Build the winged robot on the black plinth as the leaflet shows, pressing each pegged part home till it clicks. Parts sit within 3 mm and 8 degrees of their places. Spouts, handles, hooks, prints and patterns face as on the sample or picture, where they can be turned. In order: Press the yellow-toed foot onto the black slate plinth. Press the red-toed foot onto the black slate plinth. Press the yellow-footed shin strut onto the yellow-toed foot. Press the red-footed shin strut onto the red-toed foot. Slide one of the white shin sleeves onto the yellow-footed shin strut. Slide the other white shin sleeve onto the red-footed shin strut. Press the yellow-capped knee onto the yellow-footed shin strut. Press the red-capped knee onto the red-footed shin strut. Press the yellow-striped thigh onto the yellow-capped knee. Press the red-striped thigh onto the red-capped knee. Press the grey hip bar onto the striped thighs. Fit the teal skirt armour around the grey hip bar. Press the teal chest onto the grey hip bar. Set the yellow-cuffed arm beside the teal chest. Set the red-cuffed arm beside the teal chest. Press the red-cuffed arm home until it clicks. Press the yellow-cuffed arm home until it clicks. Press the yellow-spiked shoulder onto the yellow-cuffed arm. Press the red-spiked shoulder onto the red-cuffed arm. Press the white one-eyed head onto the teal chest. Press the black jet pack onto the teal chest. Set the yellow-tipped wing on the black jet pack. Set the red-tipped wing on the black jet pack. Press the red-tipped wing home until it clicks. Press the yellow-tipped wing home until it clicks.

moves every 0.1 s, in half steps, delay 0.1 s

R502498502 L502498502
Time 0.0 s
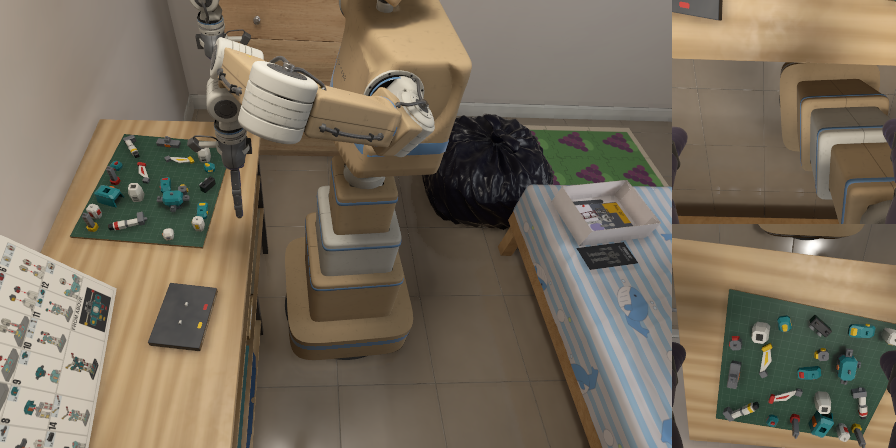C552 R437673495500600500513500401126t500426646i500574647e463589542 L460682415500600500487500599126t500575646i500426647e490592374

B500500503
B499500512
B498500524
B498499536
B497499547
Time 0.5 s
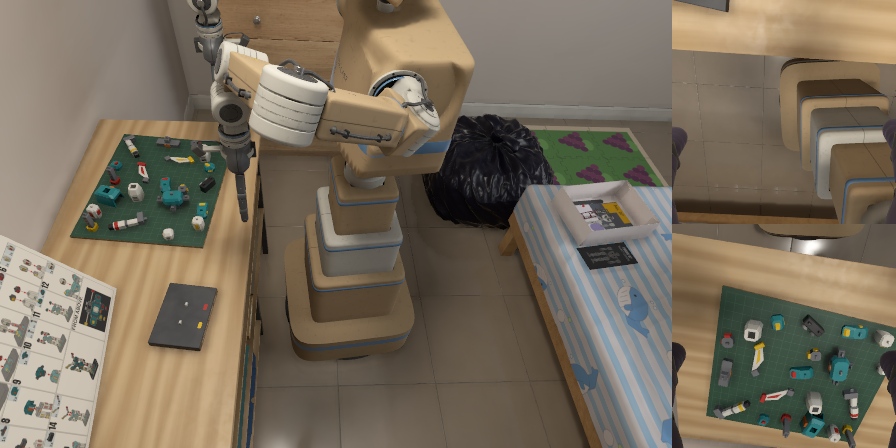C552 R437673490500600500517500402126t500426646i500574647e461589540 L464682411500600500483500598126t500575646i500426647e494592372

B496499556
B495499564
B495499571
B495499577
B495499578
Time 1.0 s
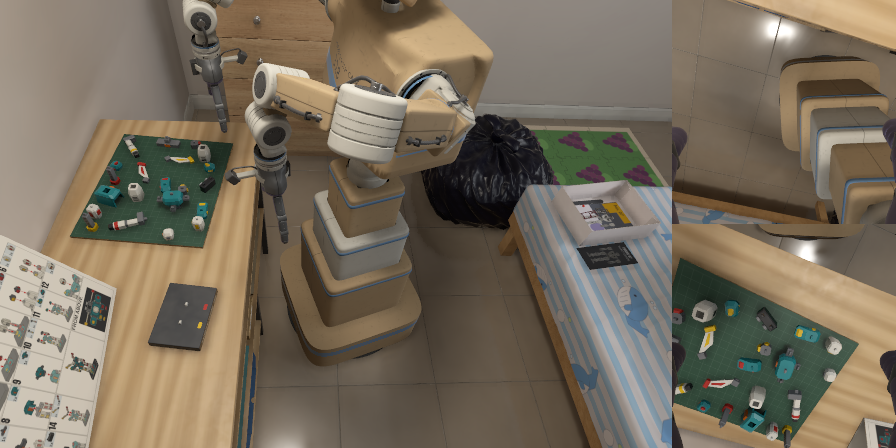C552 R440673468500600500539500408126t500426646i500574647e452589523 L483682397500600500461500592126t500575646i500426647e520592366

B495498579
B495498579
B495499577
B495499572
B495499565
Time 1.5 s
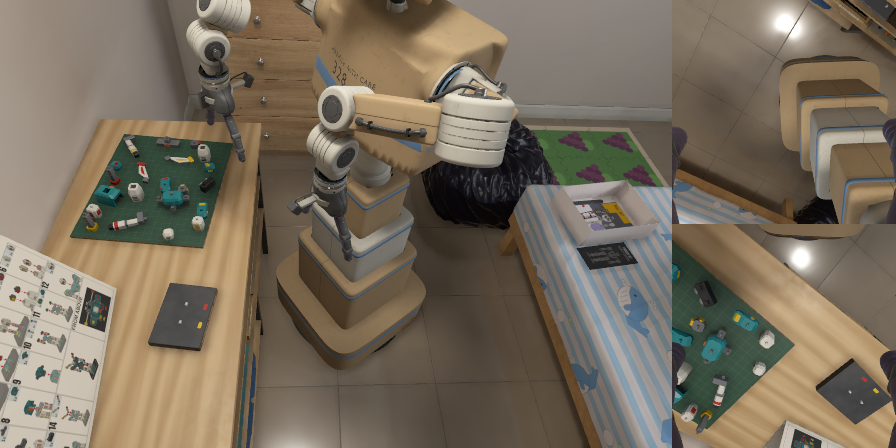C552 R450673442500600501564500423126t500426646i500574647e446589498 L512682386500600500436500577126t500575646i500426647e556592367

B496499556
B497499548
B497499537
B498500525
L500496504 B499500512
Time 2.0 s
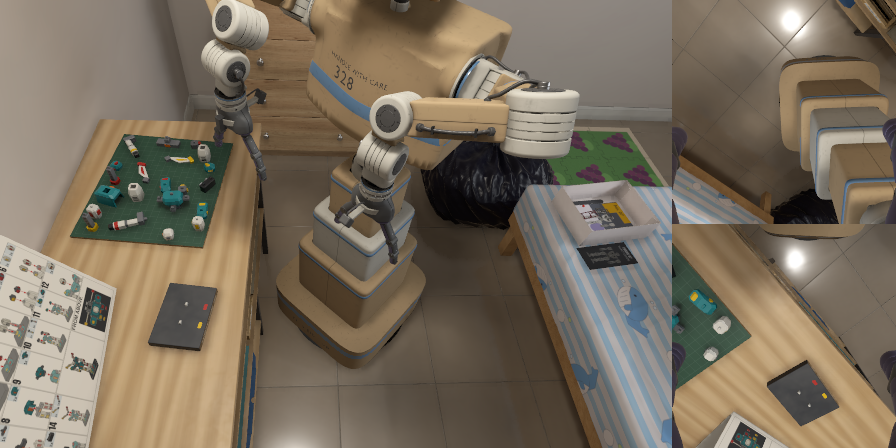C552 R460673427500600501576500435126t500426646i500574647e447589480 L531682384500600500424500565126t500575646i500426647e579592373

B500499507
B500498513
B501497524
B501495536
B501493547
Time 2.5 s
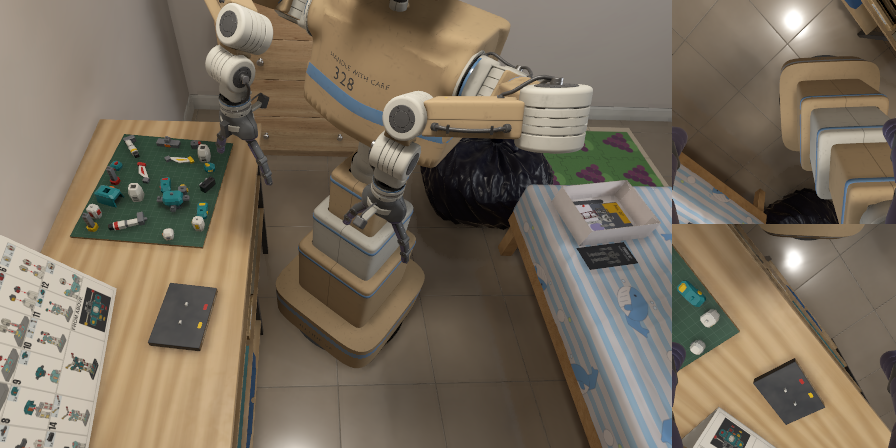C552 R463673423500600500580500440126t500426646i500574647e447589475 L536682384500600500420500560126t500575646i500426647e585592376

B501492557
B501491565
B501490571
B501490576
B502490578
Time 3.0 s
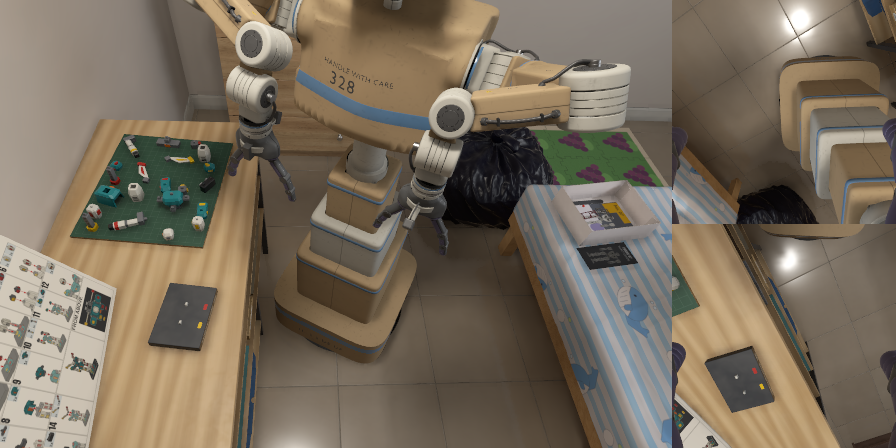C552 R475673408500600500592500460126t500426646i500574647e447589457 L555682387500600500408500540126t500575646i500426647e604592389

B502489580
B502489580
B501489576
B501490572
B501491566
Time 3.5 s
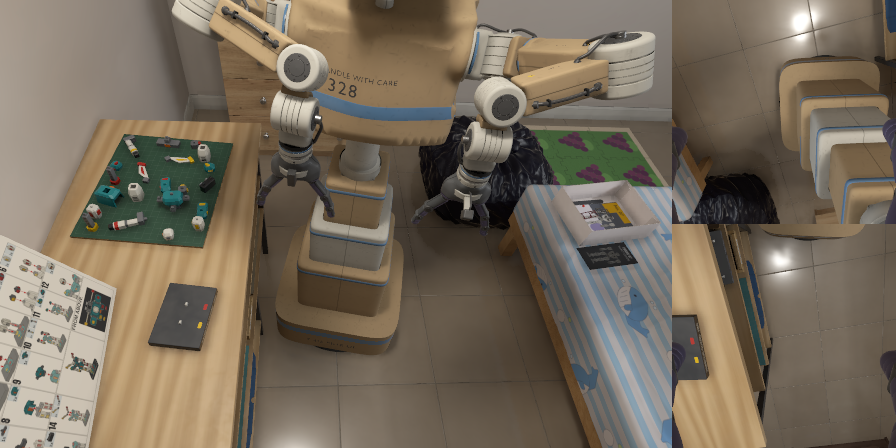C552 R495673394500600501599500488126t500426646i500574647e454589433 L578682396500600500401500512126t500575646i500426647e624592413

B501492557
B501493548
B501495537
B501497526
B500498513
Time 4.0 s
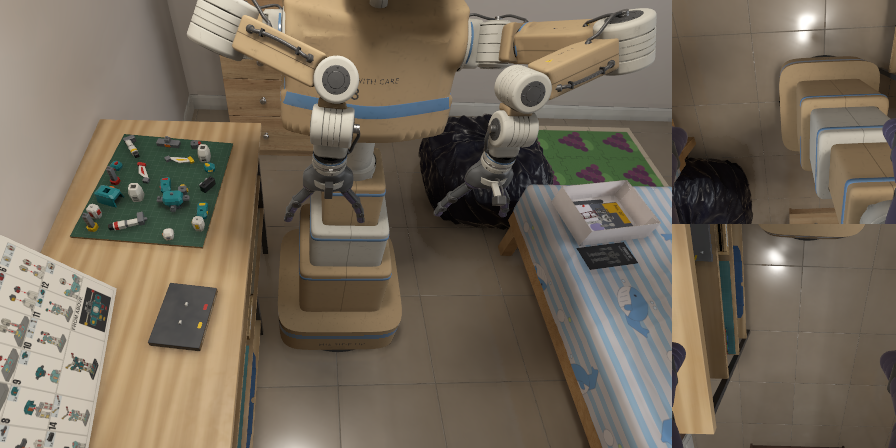C552 R509673389500600500600500506126t500426646i500574647e463589418 L590682406500600500400500494126t500575646i500426647e633592432

hold
hold
hold
hold
hold
R498496504502498498500
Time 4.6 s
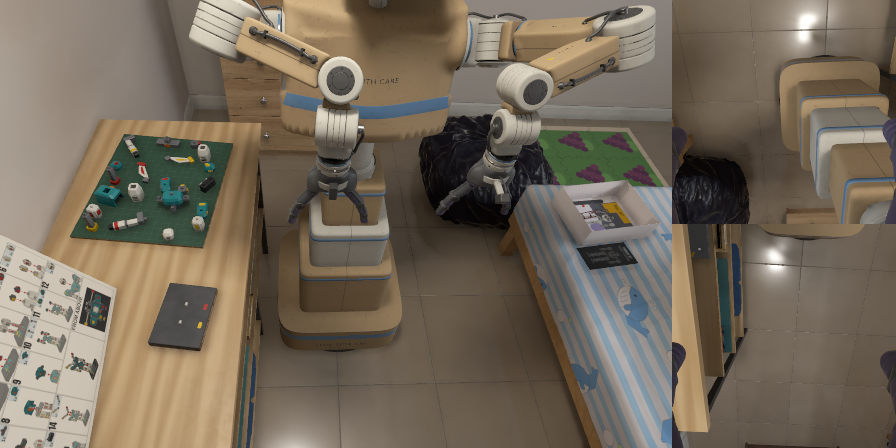C552 R510673388500600500600500507126t500426646i500574647e464589416 L591682406500600500400500493126t500575646i500426647e634592434

R495488512507494493500
R490474525517488487500
R487456539528478474500
R482434552537468461500
R477406562539458444500
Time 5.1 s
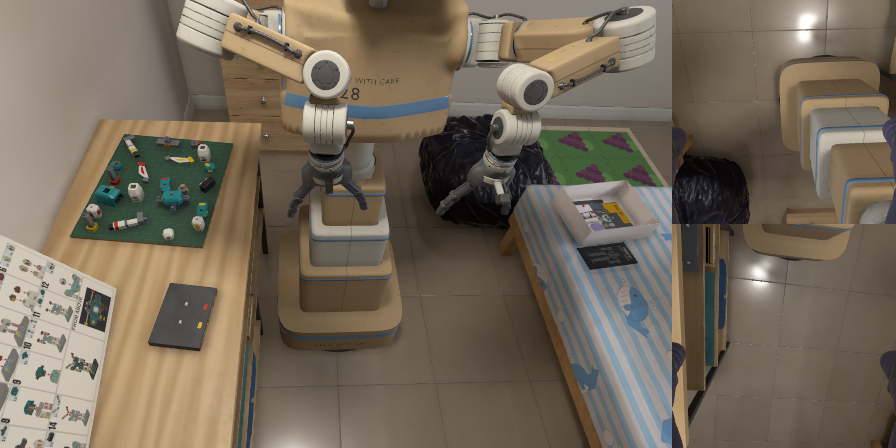C552 R509668393509599512598489515126t500426646i500574647e457588417 L591682406500600500400500493126t500575646i500426647e634592434

R470380569536452429500
R458354574531446411500
R442336575522442400500e387526538
R420326575509444391500e391532545
R402328575498448386500e398536553
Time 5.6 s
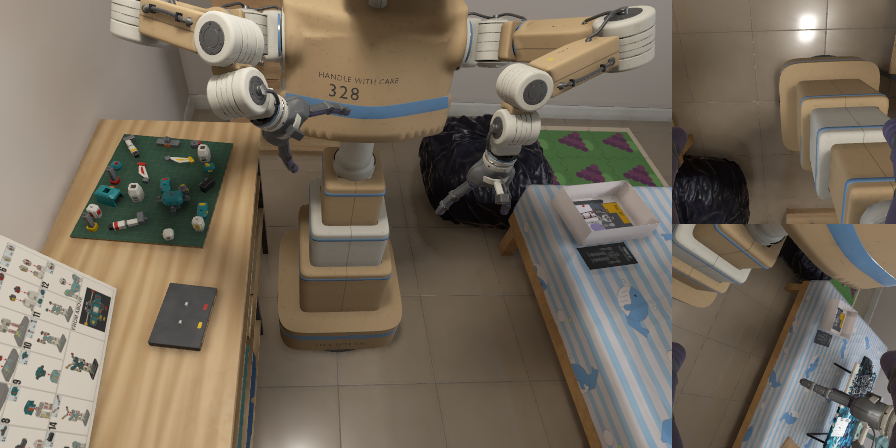C552 R501635411553568551554427541126t500426646i500574647e428591424 L591682406500600500400500493126t500575646i500426647e634592434

R390344574490456388500e411536558
R388368570485464399500e428534554
R397396561485472415500e444534547
R416426549486480435500e459530536
R441454535490486455500e476520522
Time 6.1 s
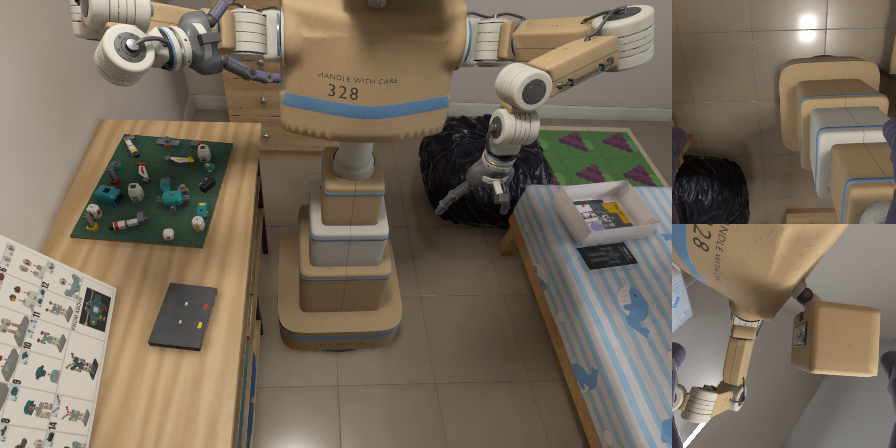C552 R474597429570515570462425554126t500426646i500574647e405600439 L590681406500600500400500493126t500575646i500426647e634592434

R470476521496492476500
R493490509
hold
hold
hold
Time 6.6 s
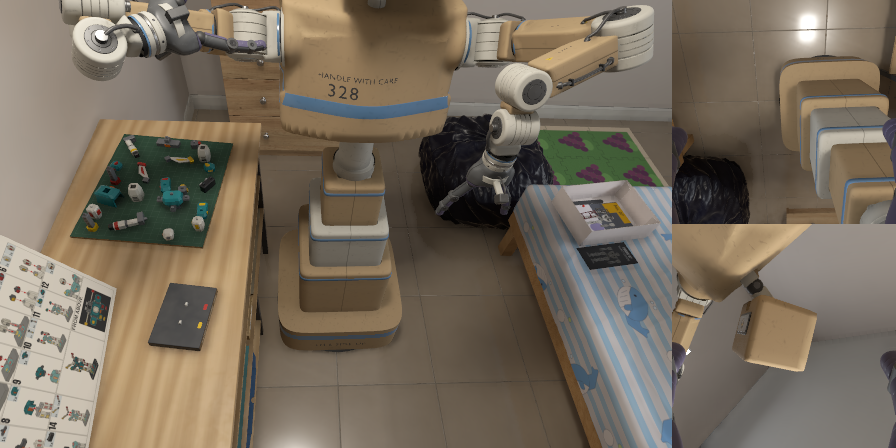C552 R465590433568504573444438555126t500426646i500574647e401603443 L591682406500600500400500493126t500575646i500426647e634592434

hold
hold
R506496505
R507496507
hold
hold
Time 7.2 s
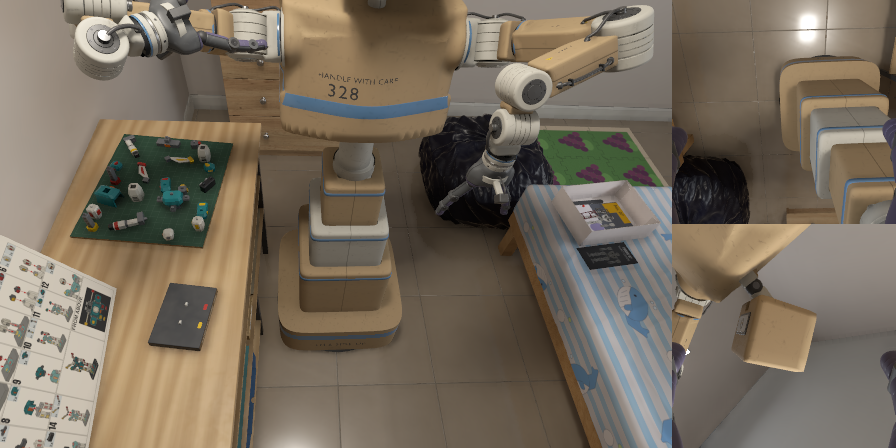C552 R465590434568504574444438555126t500426646i500574647e402603443 L591682406500600500400500493126t500575646i500426647e634592434

hold
R504496504498498500500
R507494507496496500500
R511488513490492499500
R516484521484486497500e513494483
R520480526476482496500e516494479
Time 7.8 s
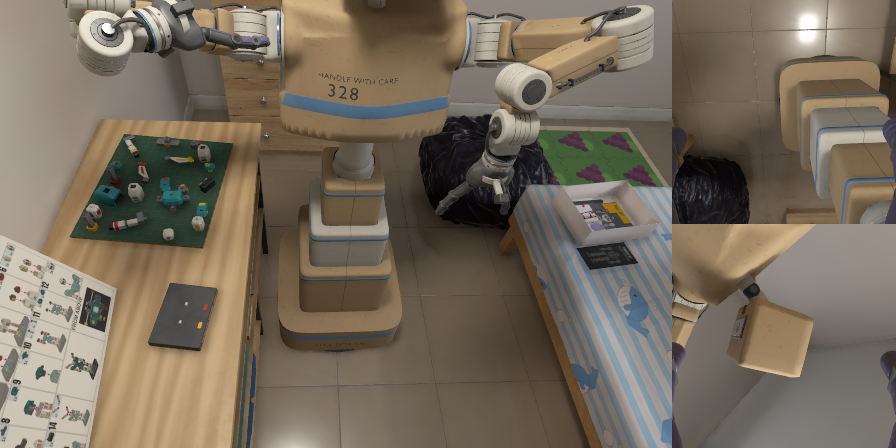C552 R466589435564507576441441555126t500426646i500574647e402602442 L590681406500600500400500493126t500575646i500426647e634592434

R523478532471476494500e520492476
R523474538465472493500e526488472
R524472542461468489500e530490469
R522470548457466486500e533490467
R519470553454462480500e537492465
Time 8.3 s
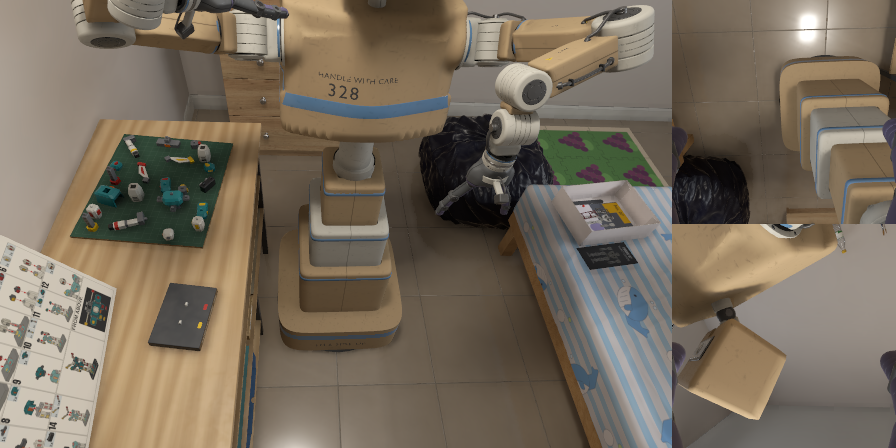C552 R471584444545529584424462553126t500426646i500574647e408599436 L591682406500600500400500493126t500575646i500426647e634592434

R511470557454460474500e541496460
R503468558453460468500e543500460
R495468559455460462500e545502460
R485470557458460453500e547508458
R473472555459458447500e549514458
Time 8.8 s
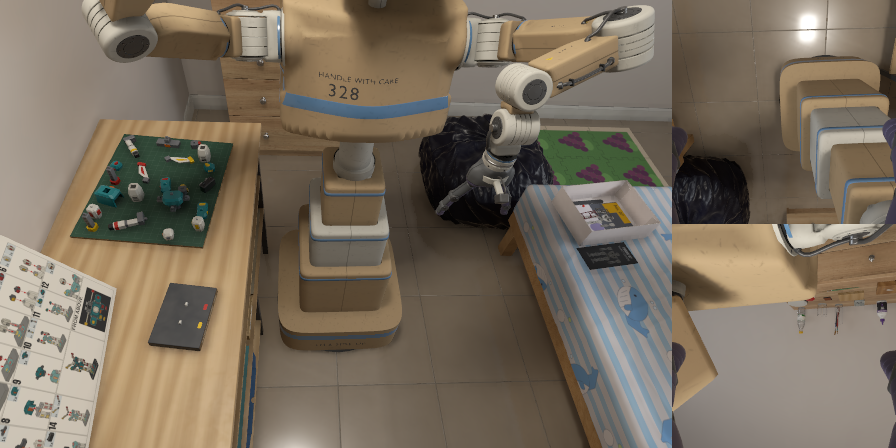C552 R472577458527556578404506529126t500426646i500574647e418598427 L591681406500600500400500493126t500575646i500426647e634592434

R460476548465460441500e549518460
R449480540472462436500e549522462
R439484533478462434500e551528462
R432490522486464433500e551530464
R425498512492464432500e553532465
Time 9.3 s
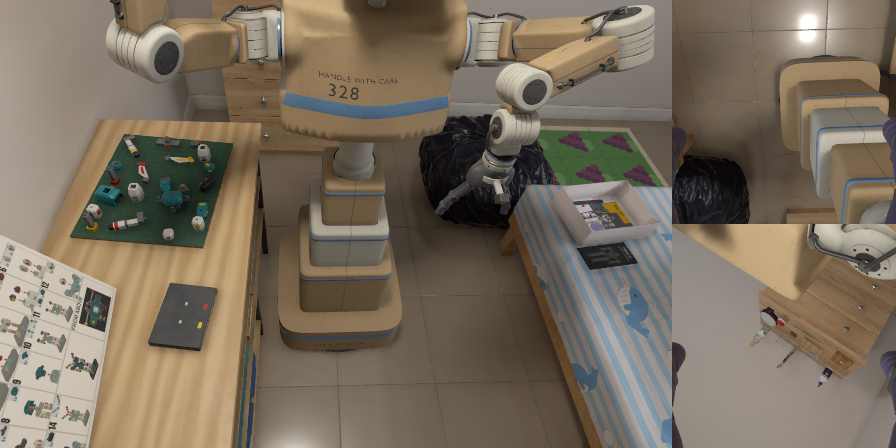C552 R459572468537560571422561489126t500426646i500574647e430601417 L591681406500600500400500493126t500575646i500426647e634592434

R424506502496466434500e550534470
R427514496501468438500e548532474
R433518492503472444500e544530478
R437522487504474448500e543528482
R446524484504478455500e537522485
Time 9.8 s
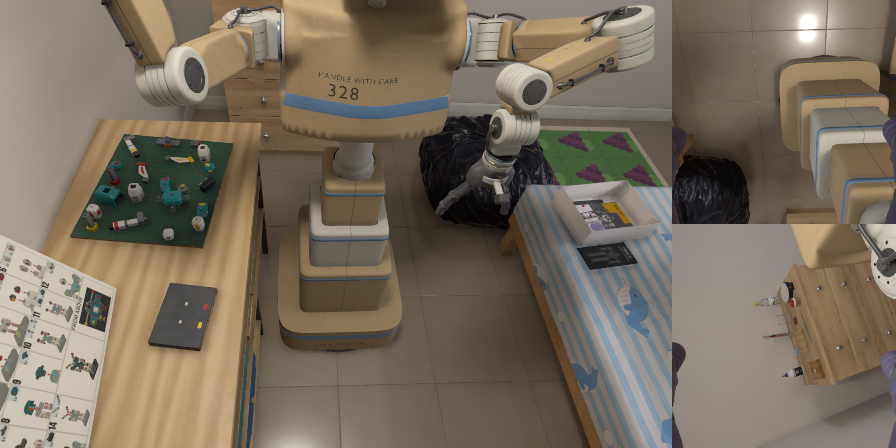C552 R440575468546536581474593473126t500426646i500574647e441610410 L591682406500600500400500493126t500575646i500426647e634592434

R456524484507480461500e535522487
R469520487505484469500e531518491
R477516490504488478500e526512494
R486510495501492486500e520504496
R494504501499496494500e512500497
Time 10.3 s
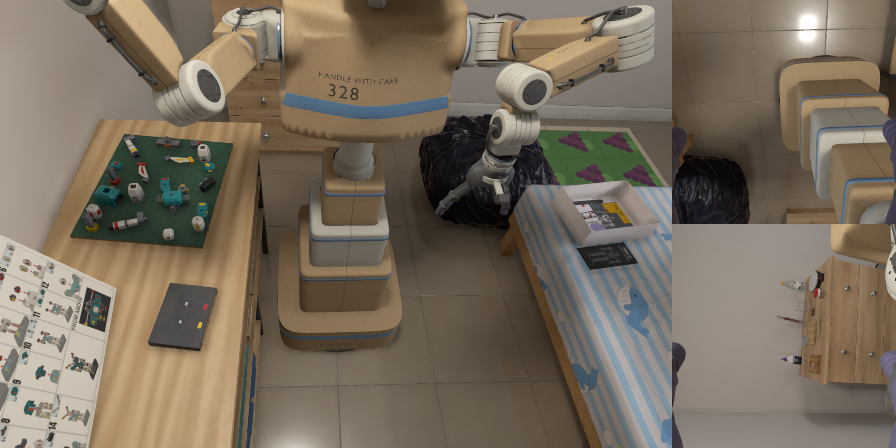C552 R430580463542518589507597477126t500426646i500574647e448615407 L591682406500600500400500493126t500575646i500426647e634592434

hold
hold
hold
R497498508498498498500
R478506524493492489500
R446522551480482474500
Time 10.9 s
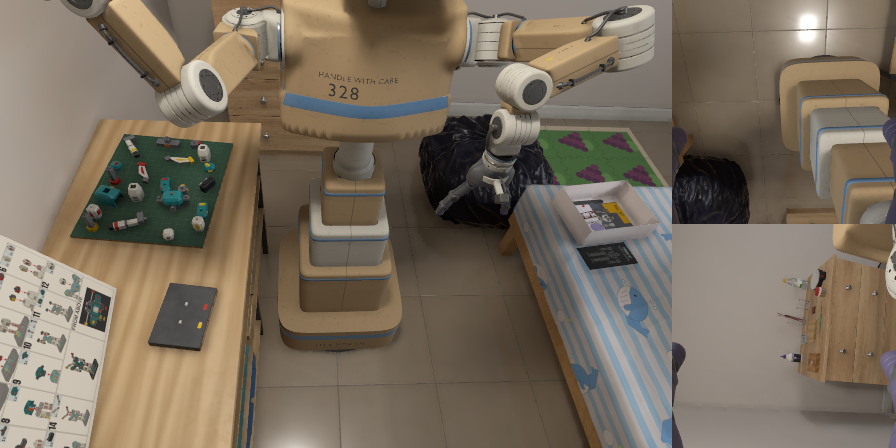C552 R429581463541518589509597476126t500426646i500574647e449615407 L591682406500600500400500493126t500575646i500426647e634592434

R408550578466470457500
R380586595453458442500
R367630594442446435500e482446522
R372670573434436433500e484442525
R387700544428430434500e482438530
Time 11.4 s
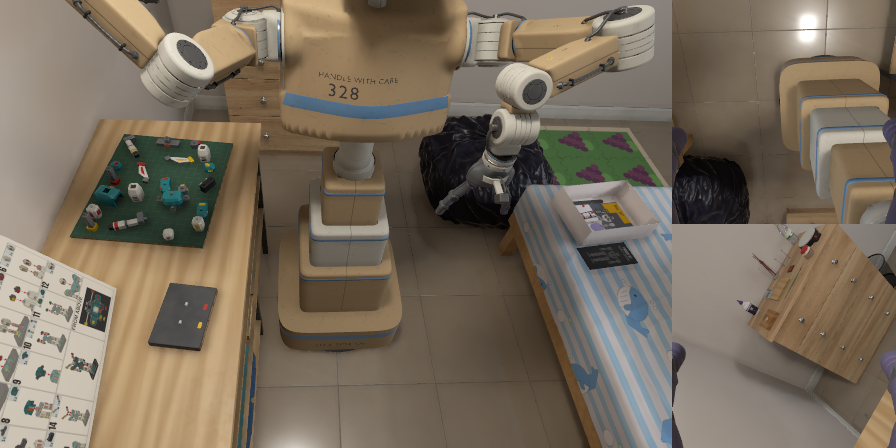C552 R404599482525534590555572457126t500426646i500574647e443605411 L591682406500600500400500493126t500575646i500426647e634592434

R416708505427430442500e483438534
R447696472432434452500e487446531
R474666452439442463500e490456527
R494620448452456476500e496466522
R503570462469472487500e499478514
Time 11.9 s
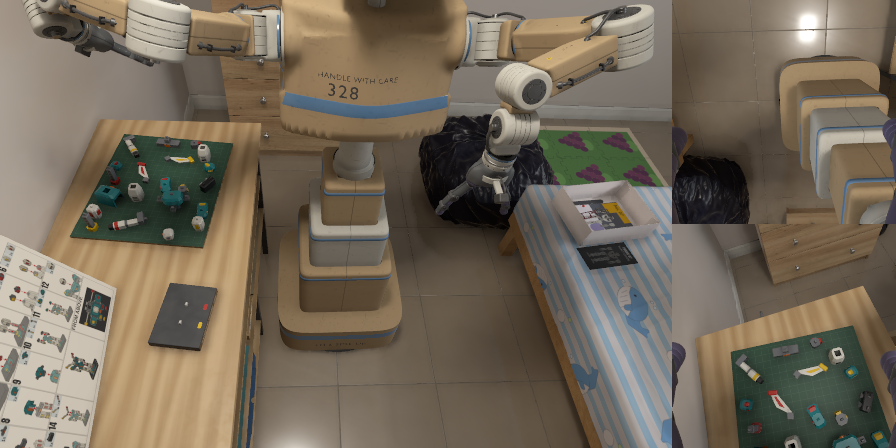C552 R383651481507575566597510479126t500426646i500574647e437592419 L590681406500600500400500493126t500575646i500426647e634592434

R503528484e503486508
R502506498494496501500e502494504
hold
hold
hold
